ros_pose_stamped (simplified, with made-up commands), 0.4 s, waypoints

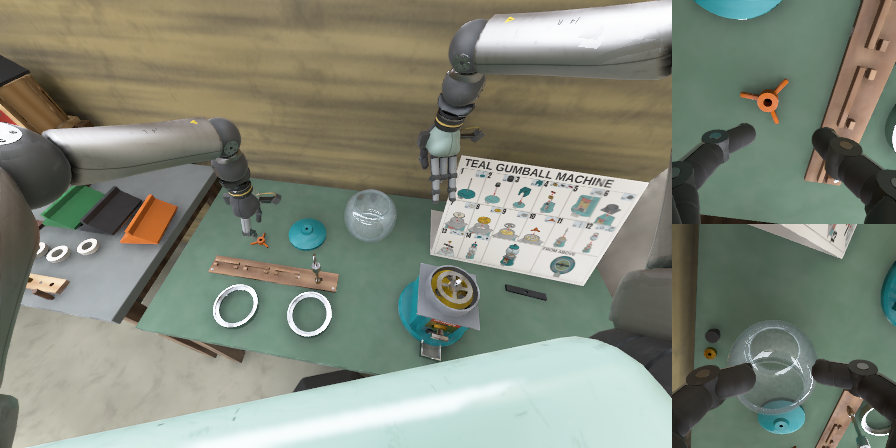R 593 -348 265, 1 0 -100, -100 2 -1, 35, tips 0 -28 129, 23 99 132, 0 26 131, -23 103 129. L 611 148 120, 0 0 -100, -98 22 1, 40, tips 0 30 145, 23 -99 132, 0 -28 146, -23 -102 130. Base. Camera 126 -13 727, 59 -10 -80, -17 -99 0
right_pose: {position: {x: 0.5933, y: -0.3480, z: 0.2649}, orientation: {x: -0.700, y: 0.714, z: -0.001, w: 0.002}}
right_gripper: {position: 0.0355}
right_thumb: {thumb_x: 0.0000, thumb_y: -0.0276, thumb_z: 0.1288}
right_index: {index_x: 0.0230, index_y: 0.0992, index_z: 0.1322}
right_middle: {middle_x: 0.0000, middle_y: 0.0256, middle_z: 0.1307}
right_ring: {ring_x: -0.0230, ring_y: 0.1027, ring_z: 0.1289}
left_pose: {position: {x: 0.6112, y: 0.1479, z: 0.1204}, orientation: {x: 0.624, y: -0.781, z: -0.002, w: 0.002}}
left_gripper: {position: 0.0399}
left_thumb: {thumb_x: 0.0000, thumb_y: 0.0296, thumb_z: 0.1453}
left_index: {index_x: 0.0230, index_y: -0.0990, index_z: 0.1324}
left_middle: {middle_x: 0.0000, middle_y: -0.0280, middle_z: 0.1465}
left_ring: {ring_x: -0.0230, ring_y: -0.1018, ring_z: 0.1299}
base: {forward: 0.0000, left: 0.0000, turn_left: 0.000}

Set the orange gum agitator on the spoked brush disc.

right_gripper: {position: 0.0358}
right_thumb: {thumb_x: 0.0000, thumb_y: -0.0277, thumb_z: 0.1287}
right_index: {index_x: 0.0230, index_y: 0.1032, index_z: 0.1284}
right_middle: {middle_x: 0.0000, middle_y: 0.0257, middle_z: 0.1309}
right_ring: {ring_x: -0.0230, ring_y: 0.1027, ring_z: 0.1288}
left_pose: {position: {x: 0.6415, y: 0.1352, z: 0.0494}, orientation: {x: 0.770, y: -0.638, z: -0.001, w: 0.001}}
left_gripper: {position: 0.0397}
left_thumb: {thumb_x: 0.0000, thumb_y: 0.0287, thumb_z: 0.1452}
left_index: {index_x: 0.0230, index_y: -0.1020, index_z: 0.1295}
left_middle: {middle_x: 0.0000, middle_y: -0.0284, middle_z: 0.1466}
left_ring: {ring_x: -0.0230, ring_y: -0.1034, ring_z: 0.1292}
base: {forward: -0.0001, left: -0.0001, turn_left: 0.000}
